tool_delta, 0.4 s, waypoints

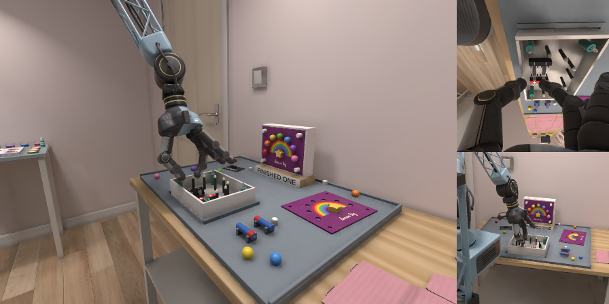R -108 178 560, 20 95 -25, 85 -3 53, 23, tips 0 -25 176, 30 124 158, 0 22 179, -30 119 162. Camera 280, 0 22 98, 100 1 0

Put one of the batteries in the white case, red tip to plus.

R463506512519500558500t500500500i500502499m500500500r500502497
